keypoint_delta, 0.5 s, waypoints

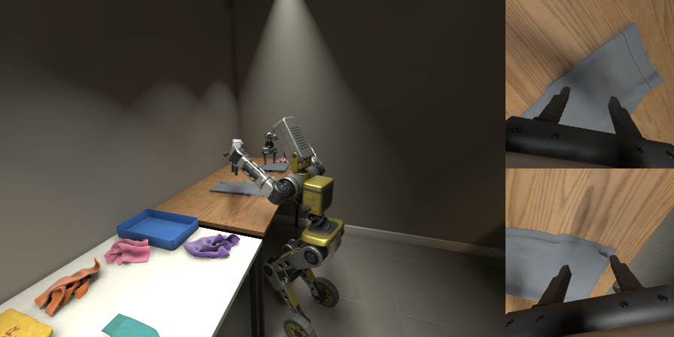R 122 448 1606, 2 100 -7, 95 0 32, 64. L -144 459 1421, -13 99 -3, -39 -2 92, 64. Base. Camera 1430, -1 29 96, 100 3 0

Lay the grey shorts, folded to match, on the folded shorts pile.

R429544494486497511495499451 L522536446501500501570503555 B500500500
